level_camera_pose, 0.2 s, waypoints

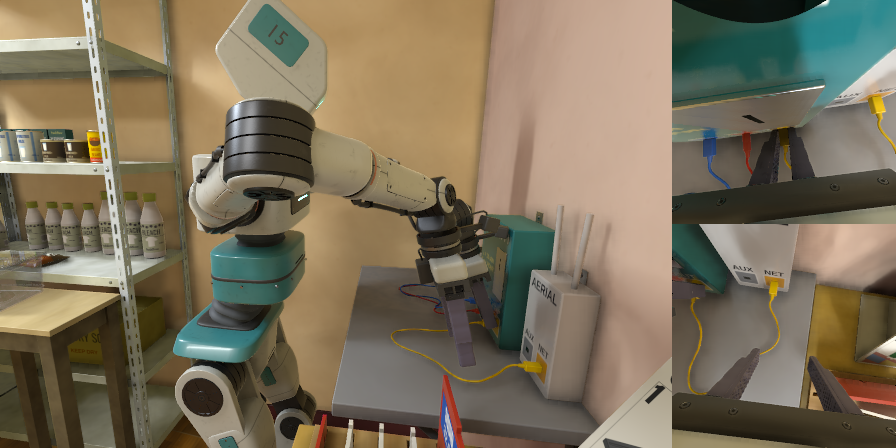R 218 315 521, 25 97 -4, -14 0 -99, 80. L 354 365 700, 38 92 -6, -15 0 -99, 15. Base. Camera 416, 0 20 98, 100 -1 0
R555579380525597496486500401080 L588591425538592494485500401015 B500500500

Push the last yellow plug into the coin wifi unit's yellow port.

L589591425538592494485500401028
